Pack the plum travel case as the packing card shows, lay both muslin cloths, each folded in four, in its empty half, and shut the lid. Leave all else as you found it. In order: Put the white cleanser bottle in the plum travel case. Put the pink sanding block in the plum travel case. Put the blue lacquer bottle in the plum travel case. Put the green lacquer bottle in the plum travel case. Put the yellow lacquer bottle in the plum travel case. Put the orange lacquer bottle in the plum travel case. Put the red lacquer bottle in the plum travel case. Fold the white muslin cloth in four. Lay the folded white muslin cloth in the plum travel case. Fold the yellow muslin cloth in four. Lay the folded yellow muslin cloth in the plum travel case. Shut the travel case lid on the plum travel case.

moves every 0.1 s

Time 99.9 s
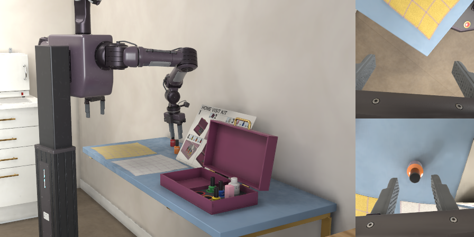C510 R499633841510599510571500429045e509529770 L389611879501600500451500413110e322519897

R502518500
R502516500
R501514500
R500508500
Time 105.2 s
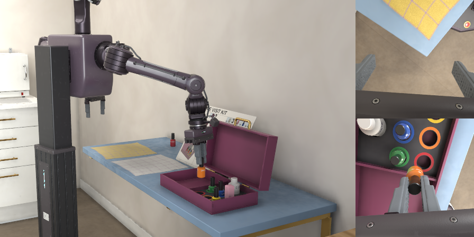C510 R523620671509599491430500429015e447525677 L389611879500600500451500413110e322518897

R511504457499516500500
R508510465499514500500e515509504
R506517475499510499500e515513503
R503522486500506499500e513512503
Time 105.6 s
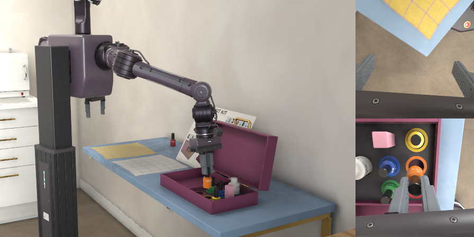C510 R527626658508599489418500443015e454528678 L389611879500600500451500413110e322519897

R500523494500503500500e511511503
R499514498e507507502
Re501502501
hold
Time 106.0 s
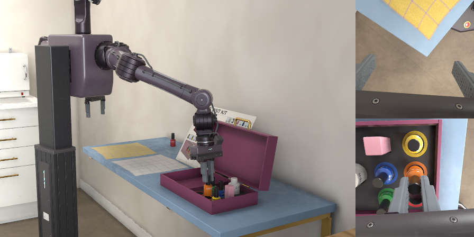C510 R528631657507599489417500444015e457531679 L389611879500600500450500413110e322518897

hold
R498502501
R498505501
R499508501
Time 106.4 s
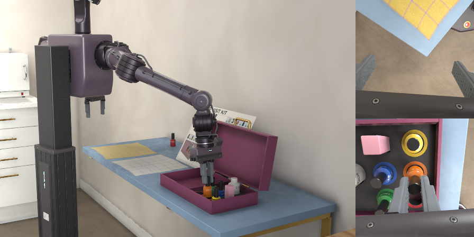C510 R527632657507599489417500444015e457532679 L389611878500600500451500413110e322518897

R499510500
R499513501
R499514501
R498508500
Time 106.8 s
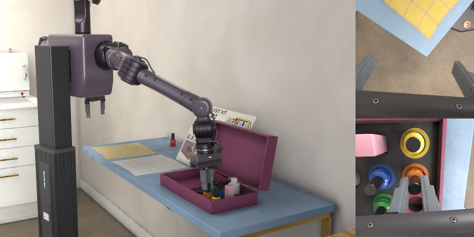C510 R527639657507599489417500444016e459534680 L389611879500600500450500413110e322518897

hold
R498500499
hold
R498500499500500500516
hold
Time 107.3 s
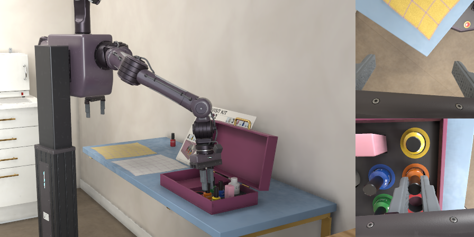C510 R527639657508599489417500444015e459534680 L389611879500600500451500413110e322518897

hold
hold
hold
hold
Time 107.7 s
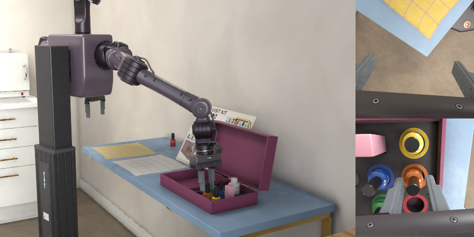C510 R527639657508599489417500444031e459534680 L389611878500600500450500413110e322518897

R499496501
R498484503
R497473507500499500514
R495471518500494500500
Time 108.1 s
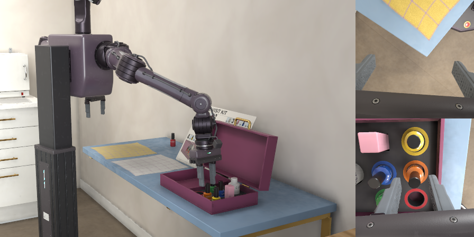C510 R527633658508599489417500444045e456532679 L390611878500600500450500413110e322518897

R492476530500489500500
R490485541500485500500
R489493548500483500500
R489498551500482500500
